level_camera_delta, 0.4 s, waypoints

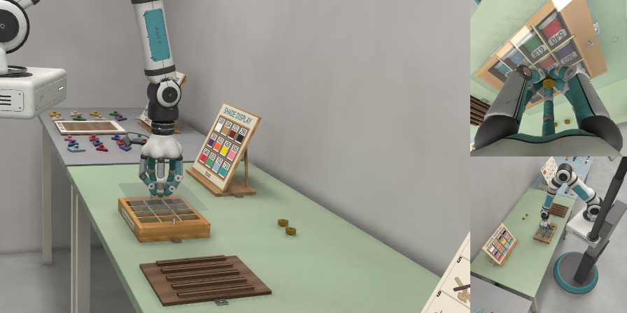R -166 450 1608, 0 100 1, 93 0 37, 16, tips 0 -15 146, 15 -5 146, 10 13 147, -9 13 146, -15 -5 147. Base. Camera 1394, 1 21 98, 100 -6 0

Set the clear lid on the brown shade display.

R506505478499500500485t500517490i478507485m485480484r514480484l524508484 B500500500
